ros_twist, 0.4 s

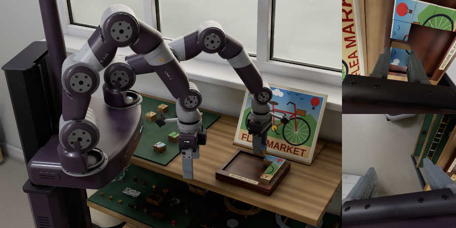R 342 -74 251, 0 0 -100, 0 100 0, 94. L 522 304 85, -1 0 -100, -37 -93 0, 35. Base. Camera 585 -1274 1085, -21 85 -48, 98 21 -6

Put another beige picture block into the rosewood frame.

right_twist: {linear: {x: -0.001, y: 0.000, z: 0.000}, angular: {x: 0.00, y: 0.00, z: 0.00}}
right_gripper: {position: 0.094}
left_twist: {linear: {x: 0.004, y: 0.002, z: -0.035}, angular: {x: 0.00, y: 0.00, z: 0.02}}
left_gripper: {position: 0.027}
cmd_vel: {linear: {x: 0.000, y: 0.000}, angular: {z: 0.000}}
